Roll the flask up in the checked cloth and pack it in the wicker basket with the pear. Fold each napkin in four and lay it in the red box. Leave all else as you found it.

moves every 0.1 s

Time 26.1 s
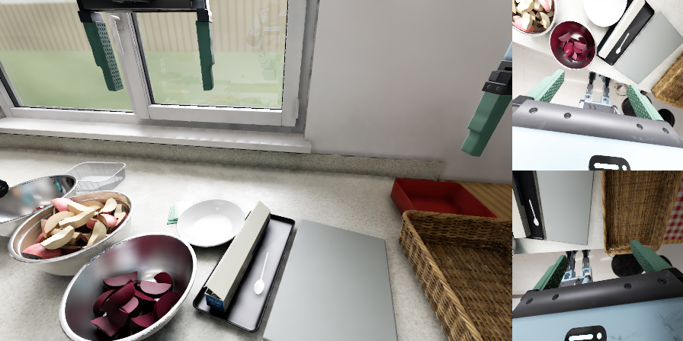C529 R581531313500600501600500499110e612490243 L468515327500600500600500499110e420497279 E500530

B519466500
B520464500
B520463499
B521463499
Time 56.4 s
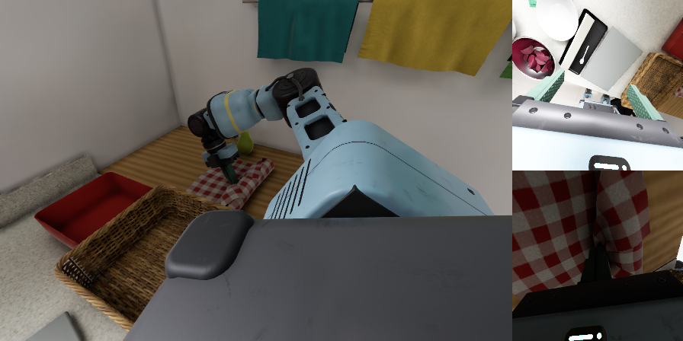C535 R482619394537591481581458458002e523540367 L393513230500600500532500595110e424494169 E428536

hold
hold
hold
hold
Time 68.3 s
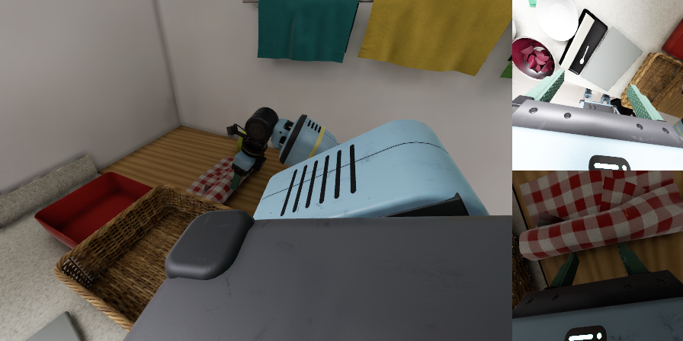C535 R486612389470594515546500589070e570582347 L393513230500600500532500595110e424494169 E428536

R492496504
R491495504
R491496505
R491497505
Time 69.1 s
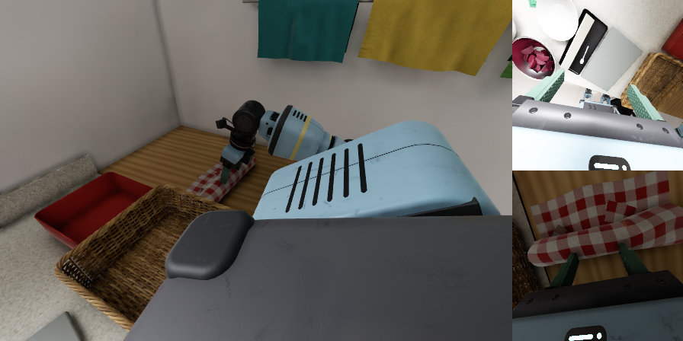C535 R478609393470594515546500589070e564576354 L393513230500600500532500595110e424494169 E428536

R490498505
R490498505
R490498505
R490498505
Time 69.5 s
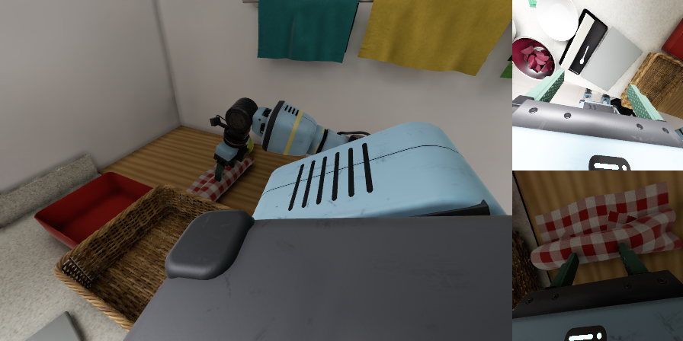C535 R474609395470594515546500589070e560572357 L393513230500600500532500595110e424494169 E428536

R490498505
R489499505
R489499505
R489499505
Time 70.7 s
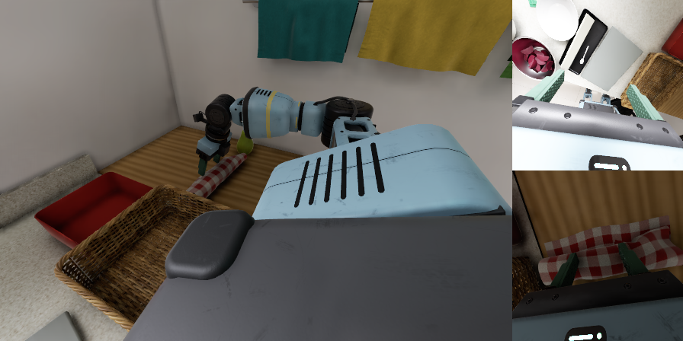C535 R460608402470594515546501589070e548554364 L393513230500600500532500595110e424494169 E428536

R491504505
R494500503
R498494502
R499489501
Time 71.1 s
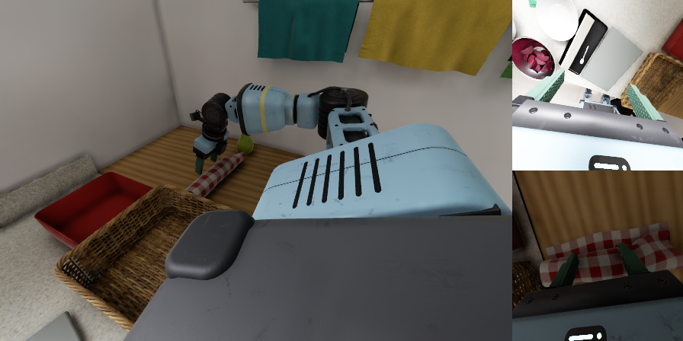C535 R458607404470594515546500589070e545548365 L393513230500600500532500595110e424494169 E428536

R500487500
R503489498
R507490496
R514492493
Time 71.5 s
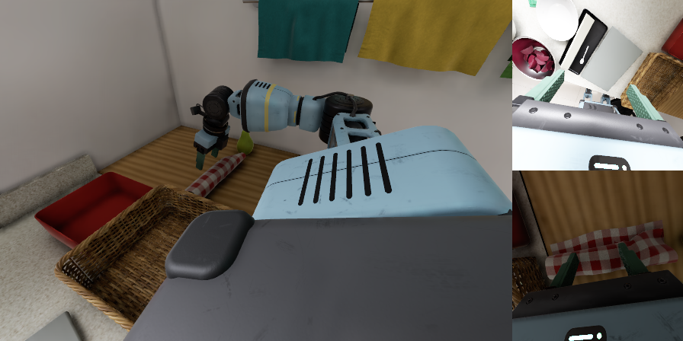C535 R460602402470594515546500589070e547552365 L393513230500600500532500595110e424494169 E428536

R520493490
R522495488
R522496489
R517498492
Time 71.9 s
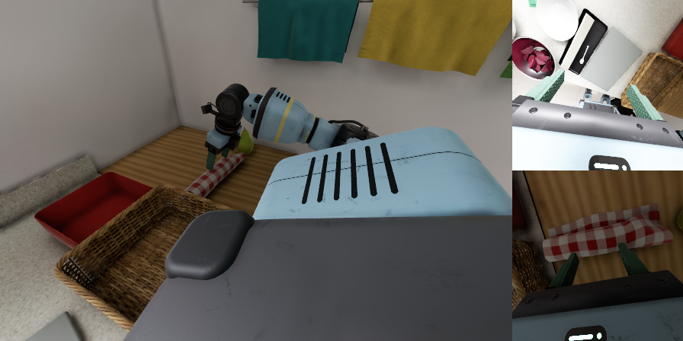C535 R470600398469594515546500589070e555567360 L393513230500600500532500595110e424494169 E428536

R511500495
R505500498
hold
R500500500
hold
R500501500
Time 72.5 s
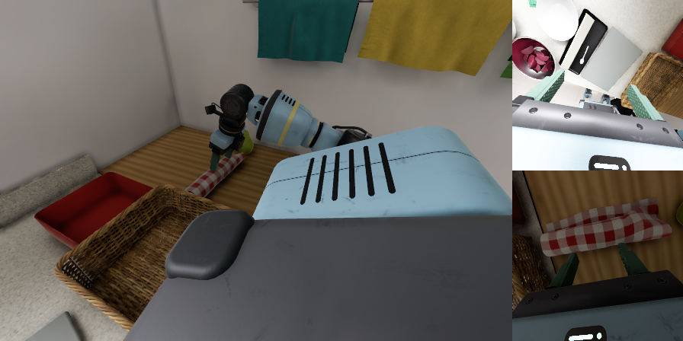C535 R472600397470594515546500589070e556570359 L393513230500600500532500595110e424494169 E428536

R501504499
R503509498
R504515497
R505519498e506508495
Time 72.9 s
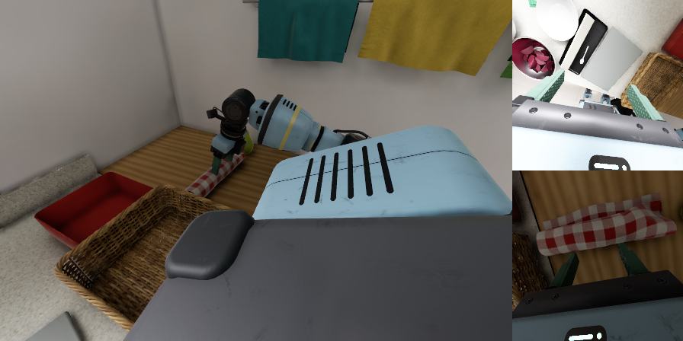C535 R473604396470594515546500589070e558573357 L393513230500600500532500595110e424494169 E428536

R504519498e507506495
R502515499
R499511500
R496508502
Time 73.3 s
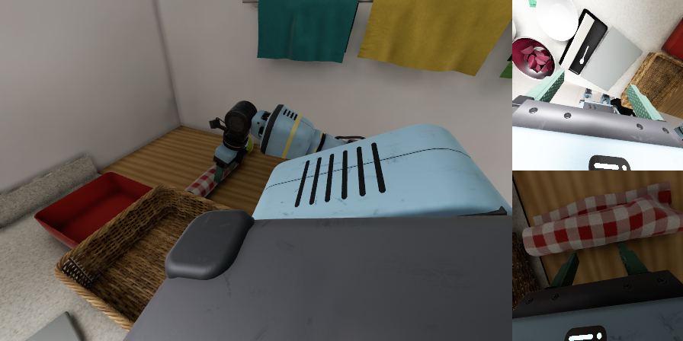C535 R473611396470594515546500589070e559575356 L393513230500600500532500595110e424494169 E428536

R495504503
R495502503
R494498503
R492496504
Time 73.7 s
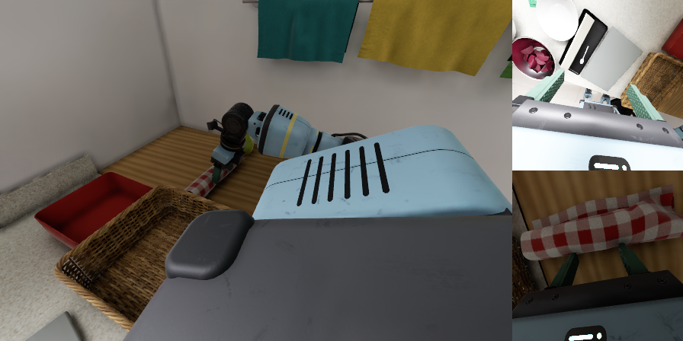C535 R471612397470594515546500589070e557573358 L393513230500600500532500595110e424494169 E428536

R491496504
R491497504
R490497505
R490497505
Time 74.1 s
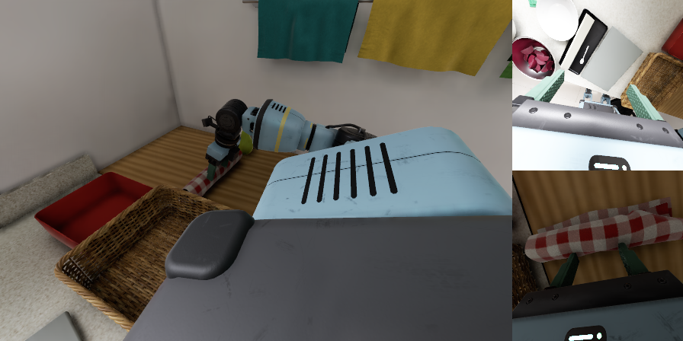C535 R468610399470594515546500589070e554568360 L393513230500600500532500595110e424494169 E428536

R490498505
R490498505
R490499505
R490499505
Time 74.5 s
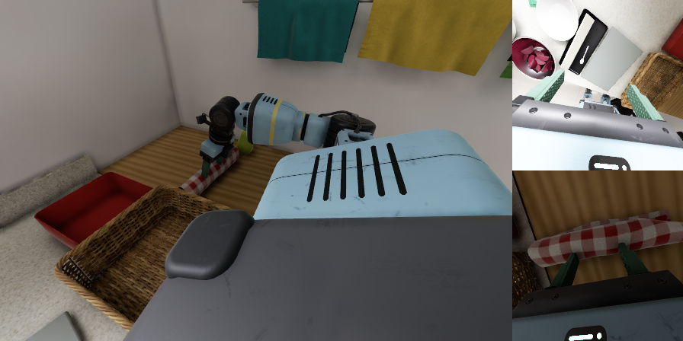C535 R463609401470594515546500589070e550561363 L393513230500600500532500595110e424494169 E428536

R489499505
R490499505
R490499505
R490499505
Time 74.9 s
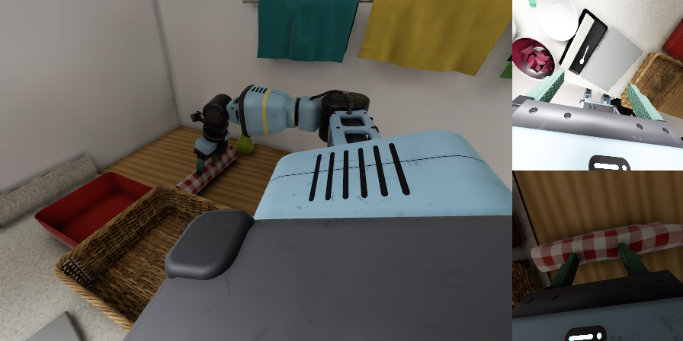C535 R458608403470594516546500589070e545548365 L393513230500600500532500595110e424494169 E428536

R491499505
R490499505
R489499506
R489500506
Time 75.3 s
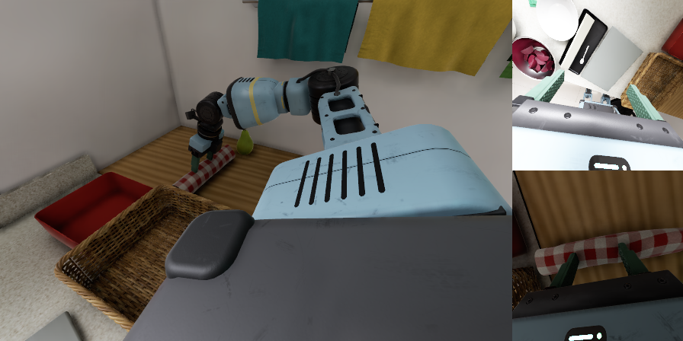C535 R454608406470594515546500589070e538538366 L393513230500600500532500595110e424494169 E428536

R489500505
R490501505
R490502505
R489503505
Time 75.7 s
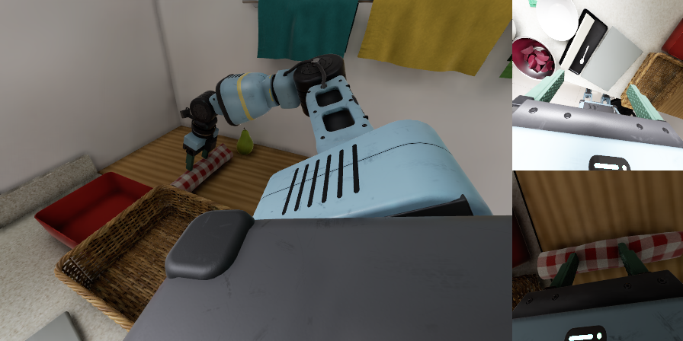C535 R449607408470594515546500589070e531533366 L393513230500600500532500595110e424494169 E428536

R490503506
R490504505
R491504505
R492504505
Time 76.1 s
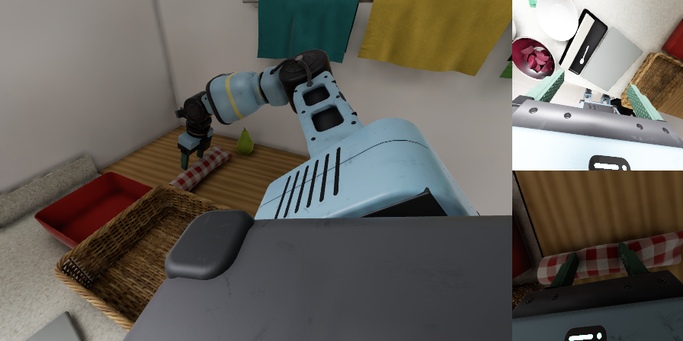C535 R444608410469594515546500589070e525532365 L393513230500600500532500595110e424494169 E428536

R495500503
R498495501
R499490501
R499488500500500500503
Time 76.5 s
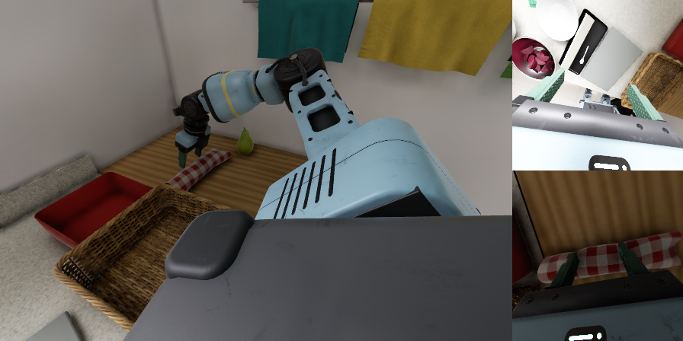C535 R443607411470594515546500589070e523531365 L393513230500600500532500595110e424494169 E428536

R500489500500502500500
R502492500499504500500
R503494499498507499500
R504494499497510499504
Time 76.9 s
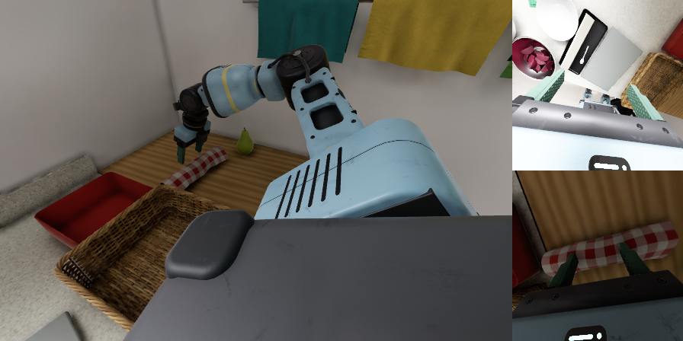C535 R444603411471594516551502586073e524530365 L393513230500600500532500595110e424494169 E428536

R505494498497513499500
R507494498497516499500
R507495498496517499500
R507496497495518499505
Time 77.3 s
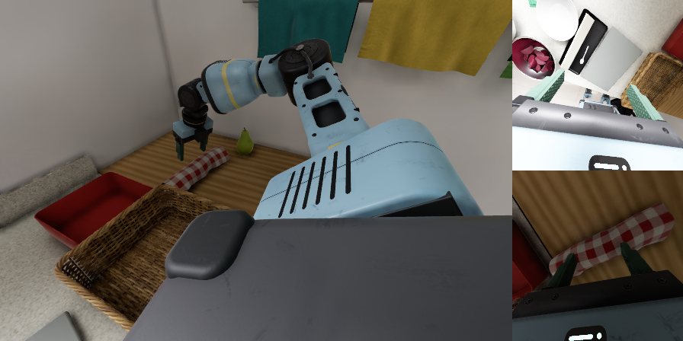C535 R446600410476596517570505572077e524527364 L393513230500600500532500595110e424494169 E428536

R507497497495518499500
R506497497496518499500
R506498498496518500500
R505499498496517501504
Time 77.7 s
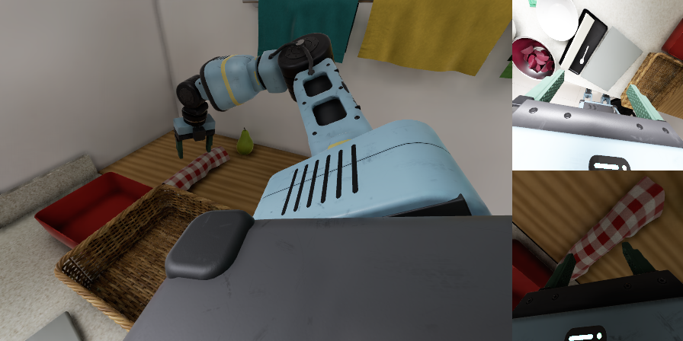C535 R449599409481597516587509549082e524525364 L393513230500600500532500595110e424494169 E428536

R505500498496516501500
R504500498496514501500
R503500499497514502500
R503500499497514502504e500496499
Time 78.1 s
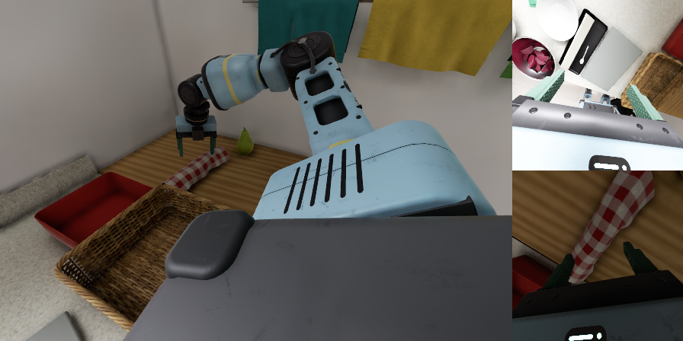C535 R451599408482597515595513527086e525525364 L393513230500600500532500595110e424494169 E428536

R503501498497514502500
R502500498497514502500
R503501499496513502500
R503501499496513503504
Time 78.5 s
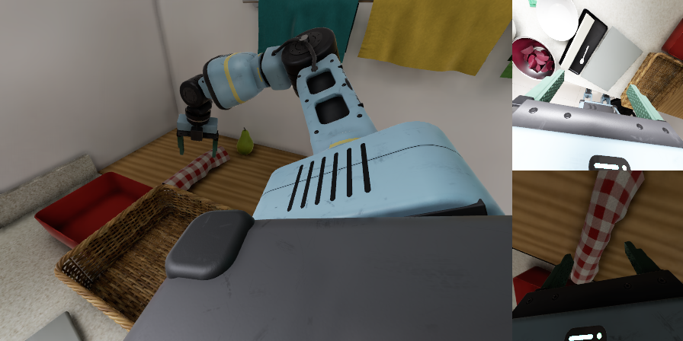C535 R452599408482597514598517508090e526524363 L393513230500600500532500595110e424494169 E428536

R502502499497514503500
R502502499497514503500
R502502499497514503500
R501502499497514504504
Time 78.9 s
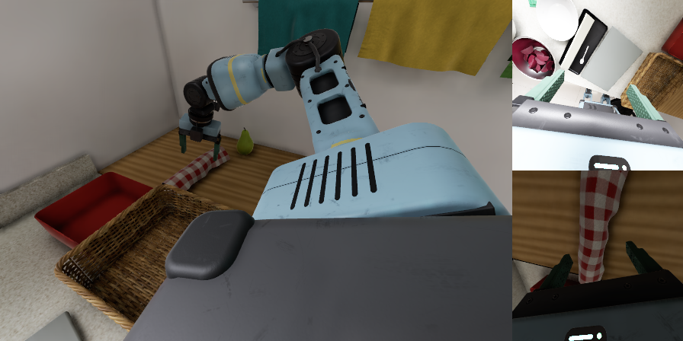C535 R453600407480597512596522484094e528524363 L393513230500600500532500595110e424494169 E428536

R501503499497514504500
R502504500497513504500
R501504500497512504500
R500503500498510503500
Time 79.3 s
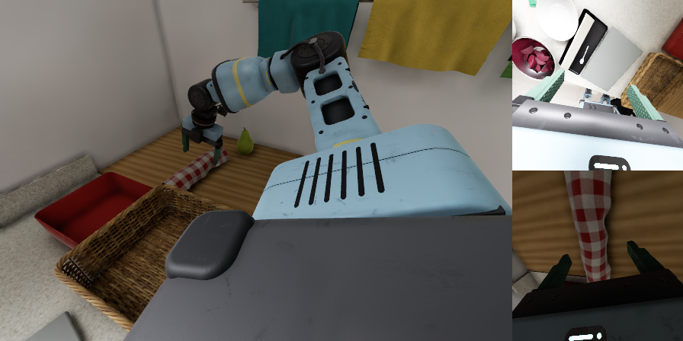C535 R454601407477597512590526466098e530525364 L393513230500600500532500595110e424494169 E428536

R500502500499507502500
R500501500499505502500
hold
hold
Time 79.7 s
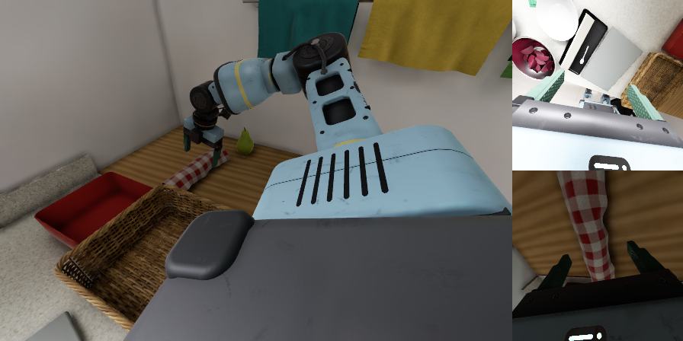C535 R454602407475596513585528456098e531525364 L393513230500600500532500595110e424494169 E428536

R499503501500500499500
R496507502499501498496
R492513504499502498500
R490517505499502497492
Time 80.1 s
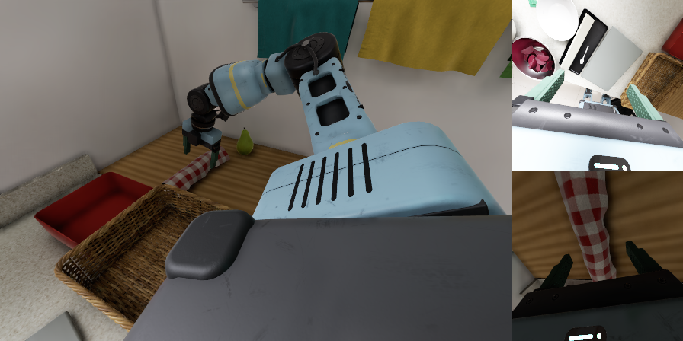C535 R452605408477597512585526454094e526526364 L393513230500600500532500595110e424494169 E428536

R491519504
R492518503499501499500
R494517503
R495516503
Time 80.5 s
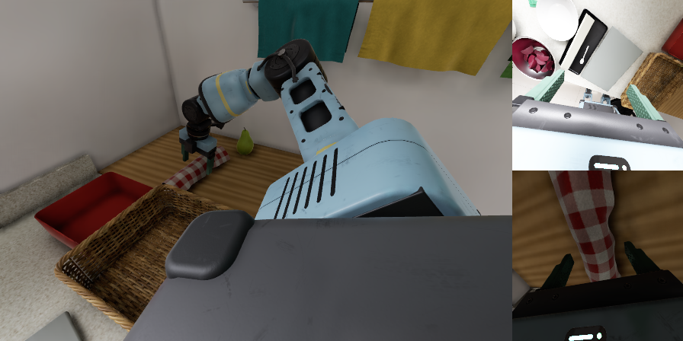C535 R448613410480597511585523452090e518529364 L393513230500600500532500595110e424494169 E428536

R497515502
R498512501
R499507501
R500504500500500500486
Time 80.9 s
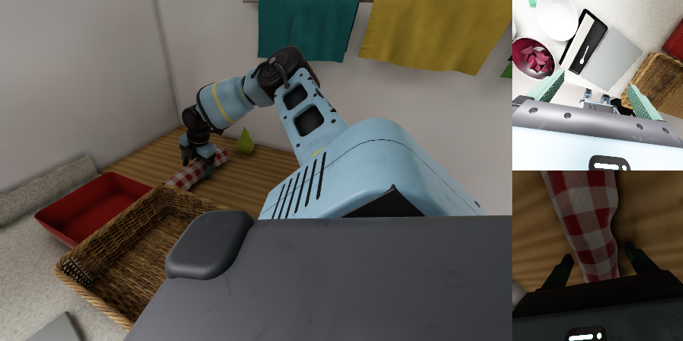C535 R447618410480597511585523452090e515531364 L393513230500600500532500595110e424494169 E428536

R499502500
R498501501500500500476
R498500501
R498499501
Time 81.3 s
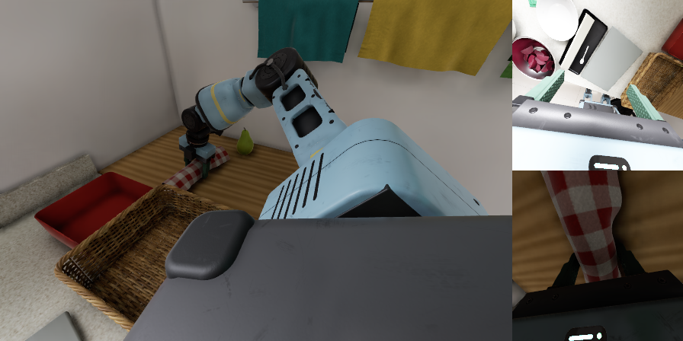C535 R447619411480597511585523452064e514532364 L393513230500600500532500595110e424494169 E428536

hold
hold
R500500500500500500490
R500500500500500500490
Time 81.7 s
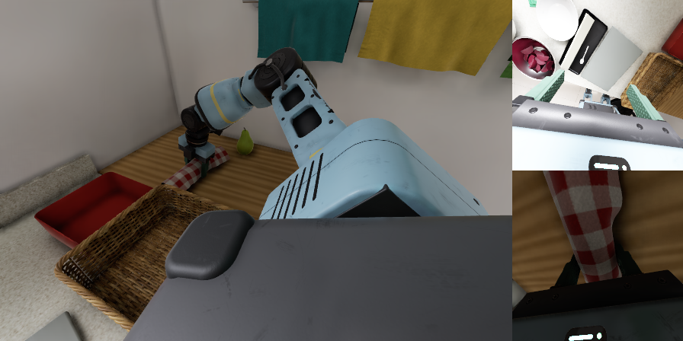C535 R446619411480597511585523452056e514532364 L393513230500600500532500595110e424494169 E428536

R500500500500500500496
hold
R500500500500500500490
R500500500500500500490
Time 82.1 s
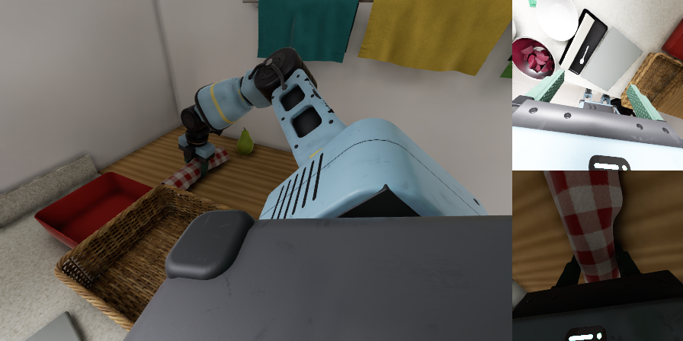C535 R446619411480597511585523452056e514531364 L393513230500600500532500595110e424494169 E428536

R500500500500500500490
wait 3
R500498500
R500495500
R501490500
R501485499
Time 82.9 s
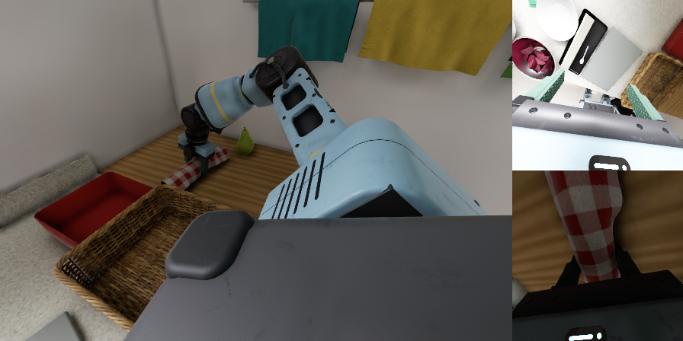C535 R447618411480597511585523452056e515531364 L393513230500600500532500595110e424494169 E428536

R503479498
R504476497
R505476497
R506475496500499499500
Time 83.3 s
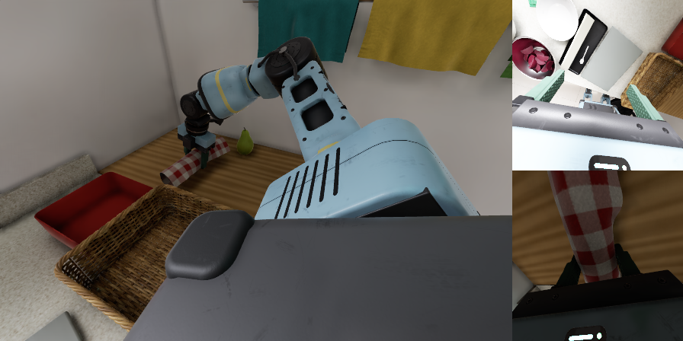C535 R448608410480597511585523452056e520527364 L393513230500600500532500595110e424494169 E428536

R508471494500498499500e514486497
R510468490500497500500e519486497
R512467488500495500500
R514470486500494499500
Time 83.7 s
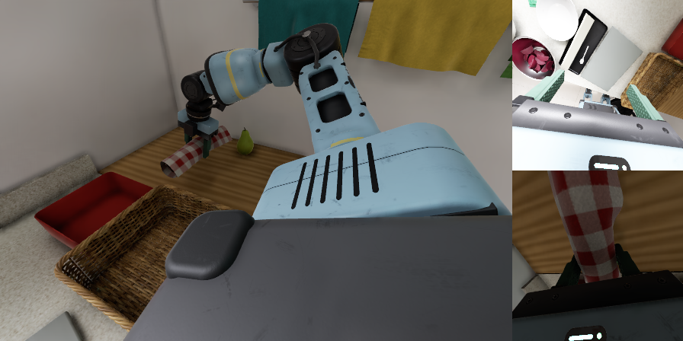C535 R453595406480597510587523457056e528521362 L393513230500600500532500595110e424494169 E428536

R513475486499493499500
R512480486499493499500
R511487485500492499500
R509491483500492499500
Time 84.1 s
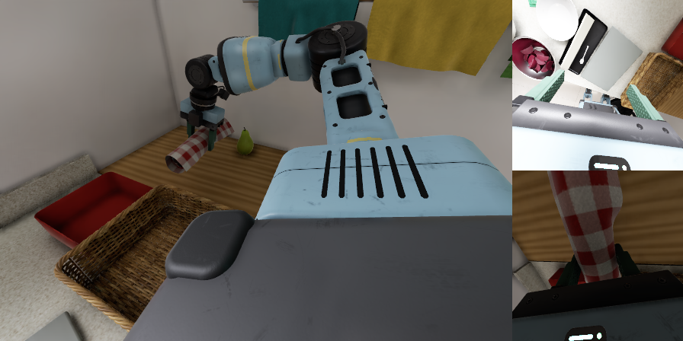C535 R457586400480598508591521465056e537521361 L393513230500600500532500595110e424494169 E428536

R509493482499490498500
R508494480499489498500
R507495479500488498500
R507494477500486497500
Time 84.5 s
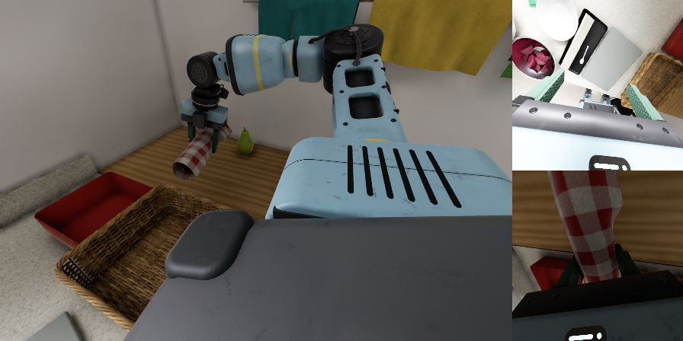C535 R461584391482598504597518482056e543521361 L393513230500600500532500595110e424494169 E428536

R507494476500485497500e507496497
R506496475500485497500e507496497
R506496474499484497500e506498498
R505496473499484497500e505497498
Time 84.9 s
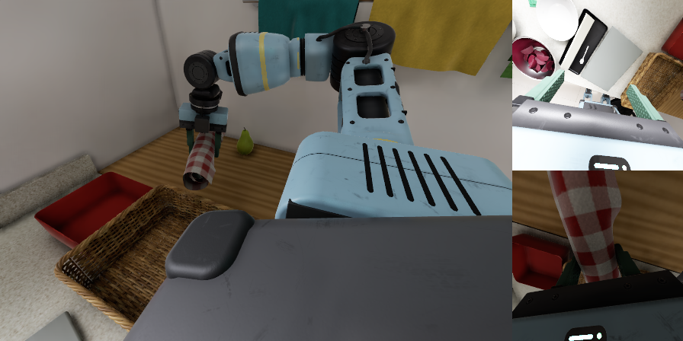C535 R464582380486599500599514505056e546520360 L393513230500600500532500595110e424494169 E428536

R505497473500484497500e503497498
R505497473500484497500e503497498
R504497473500484497500e502497498
R503497474500484498500e501497499
